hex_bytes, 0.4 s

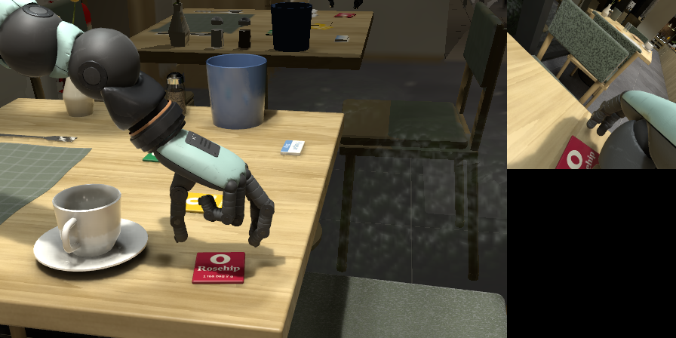R -48 377 740, 0 100 0, 100 0 -2, 72, tips 15 3 124, 24 90 126, 5 90 125, -11 40 66, -27 37 59. Camera 1170, -1 37 93, 100 1 0

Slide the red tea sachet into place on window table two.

77E8168A57FF8007D33F7800800800800800800800800800800800800800800800
